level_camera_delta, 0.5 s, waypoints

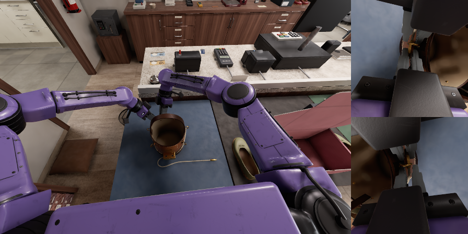R -74 569 393, -17 89 -42, -47 30 83, 14. L -115 570 370, 56 83 -3, 46 -34 -82, 8. Base. Head -6 56. Camera 1531, 0 83 56, 100 0 0

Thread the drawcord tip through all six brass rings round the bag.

R494470511507486496503 L469501473462468464492 E500499
